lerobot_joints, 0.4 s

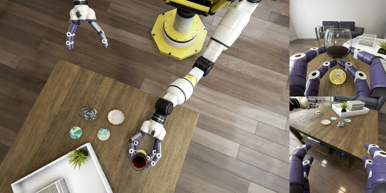R joints 17 63 26 132 -104 73 -86, 711 -529 613, 75 32 -58, 44 -90 7, 202, tips 29 -117 235, 29 116 235, -29 116 235, -29 -116 235. L joints 70 -10 -20 60 -21 -37 121, 1257 51 584, 99 -8 -14, -9 -100 0, 82, tips 29 54 234, 29 -54 234, -29 -14 234, -29 14 234. Torso joints 130. Camera 1098 26 1592, -19 -8 -98, -35 94 -1
{"right_j1.pos": 17.1, "right_j2.pos": 63.4, "right_j3.pos": 25.7, "right_j4.pos": 131.6, "right_j5.pos": -103.8, "right_j6.pos": 73.4, "right_j7.pos": -85.7, "right_grip.pos": 100, "right_thumb_x.pos": 29.5, "right_thumb_y.pos": -116.6, "right_thumb_z.pos": 234.6, "right_index_x.pos": 29.5, "right_index_y.pos": 116.4, "right_index_z.pos": 234.7, "right_middle_x.pos": -29.5, "right_middle_y.pos": 116.4, "right_middle_z.pos": 234.7, "right_ring_x.pos": -29.5, "right_ring_y.pos": -116.4, "right_ring_z.pos": 234.7, "left_j1.pos": 70.2, "left_j2.pos": -9.6, "left_j3.pos": -20.4, "left_j4.pos": 59.6, "left_j5.pos": -21.3, "left_j6.pos": -37.0, "left_j7.pos": 120.6, "left_grip.pos": 41, "left_thumb_x.pos": 29.4, "left_thumb_y.pos": 53.9, "left_thumb_z.pos": 234.3, "left_index_x.pos": 29.5, "left_index_y.pos": -53.9, "left_index_z.pos": 234.3, "left_middle_x.pos": -29.5, "left_middle_y.pos": -14.0, "left_middle_z.pos": 233.9, "left_ring_x.pos": -29.5, "left_ring_y.pos": 14.4, "left_ring_z.pos": 234.0, "t1.pos": 129.8}

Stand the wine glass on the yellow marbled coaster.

{"right_j1.pos": 17.0, "right_j2.pos": 63.4, "right_j3.pos": 25.7, "right_j4.pos": 131.5, "right_j5.pos": -103.8, "right_j6.pos": 73.4, "right_j7.pos": -85.7, "right_grip.pos": 100, "right_thumb_x.pos": 29.5, "right_thumb_y.pos": -116.6, "right_thumb_z.pos": 234.7, "right_index_x.pos": 29.5, "right_index_y.pos": 116.3, "right_index_z.pos": 234.7, "right_middle_x.pos": -29.5, "right_middle_y.pos": 116.3, "right_middle_z.pos": 234.7, "right_ring_x.pos": -29.5, "right_ring_y.pos": -116.3, "right_ring_z.pos": 234.7, "left_j1.pos": 70.0, "left_j2.pos": -9.6, "left_j3.pos": -20.3, "left_j4.pos": 59.4, "left_j5.pos": -21.6, "left_j6.pos": -36.7, "left_j7.pos": 120.7, "left_grip.pos": 34, "left_thumb_x.pos": 29.5, "left_thumb_y.pos": 45.4, "left_thumb_z.pos": 233.1, "left_index_x.pos": 29.5, "left_index_y.pos": -41.0, "left_index_z.pos": 232.6, "left_middle_x.pos": -29.5, "left_middle_y.pos": -3.0, "left_middle_z.pos": 229.9, "left_ring_x.pos": -29.5, "left_ring_y.pos": 2.4, "left_ring_z.pos": 230.0, "t1.pos": 129.9}
